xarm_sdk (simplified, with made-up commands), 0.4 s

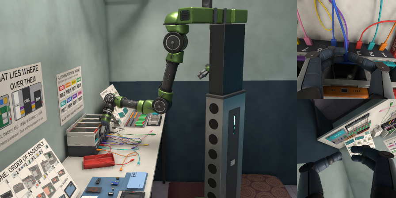R 419 -455 334, 57 46 -68, -40 88 26, 19, tips 0 -19 130, 12 17 131, -12 18 130. L 456 491 79, 16 13 -98, -64 77 0, 4, tips 0 10 128, 12 -9 130, -12 -12 131. Base. Camera -1059 1515 735, 71 -67 -23, -69 -72 -3
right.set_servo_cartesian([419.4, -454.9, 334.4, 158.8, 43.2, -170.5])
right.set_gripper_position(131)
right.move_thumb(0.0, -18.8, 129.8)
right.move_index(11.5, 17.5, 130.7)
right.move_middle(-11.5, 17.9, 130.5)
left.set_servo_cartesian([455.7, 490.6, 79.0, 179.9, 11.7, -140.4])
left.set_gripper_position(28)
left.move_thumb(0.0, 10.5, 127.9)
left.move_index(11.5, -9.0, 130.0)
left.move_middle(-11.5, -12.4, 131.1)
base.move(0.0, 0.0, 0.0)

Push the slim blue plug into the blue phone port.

right.set_servo_cartesian([420.9, -453.7, 331.3, 158.8, 43.2, -170.5])
right.set_gripper_position(130)
right.move_thumb(0.0, -19.0, 129.9)
right.move_index(11.5, 17.6, 130.7)
right.move_middle(-11.5, 17.9, 129.7)
left.set_servo_cartesian([456.8, 490.2, 77.8, 180.0, 11.9, -140.2])
left.set_gripper_position(0)
left.move_thumb(0.0, -5.4, 116.6)
left.move_index(11.5, 3.7, 122.8)
left.move_middle(-11.5, 2.5, 123.1)
base.move(0.2, 0.2, 0.0)
